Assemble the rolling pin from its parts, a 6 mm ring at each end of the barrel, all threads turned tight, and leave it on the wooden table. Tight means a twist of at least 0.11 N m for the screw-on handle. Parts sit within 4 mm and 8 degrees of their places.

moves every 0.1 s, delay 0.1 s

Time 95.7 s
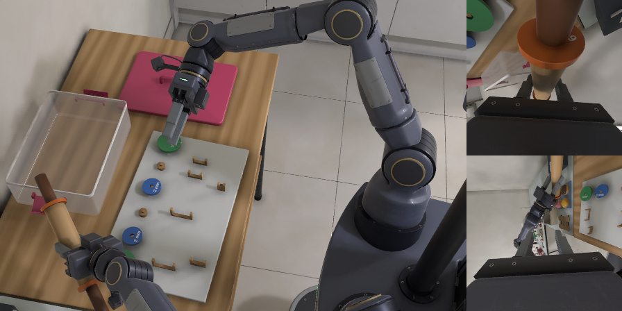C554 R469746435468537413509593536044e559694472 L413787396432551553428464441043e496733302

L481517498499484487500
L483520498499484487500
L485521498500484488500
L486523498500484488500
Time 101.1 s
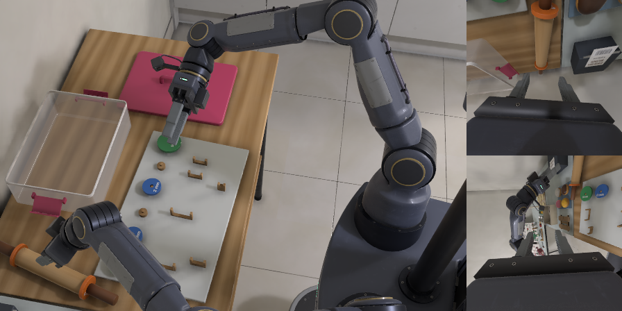C554 R469746435468537413509593536044e560694472 L405785392441579516459488410060e491728323

done
